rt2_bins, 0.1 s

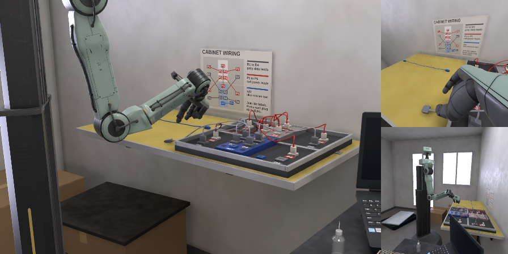R 414 314 114, -44 41 -80, 69 72 -1, 19, tips 19 29 149, 20 83 150, 8 52 90, -13 48 80. Base. Camera 161 -1481 531, 15 96 -24, 99 -16 -2

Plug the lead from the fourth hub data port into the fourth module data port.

0 126 130 122 128 127 130 213 128 128 128 128 128 128 128 128 128 128 128 128 128 128 128
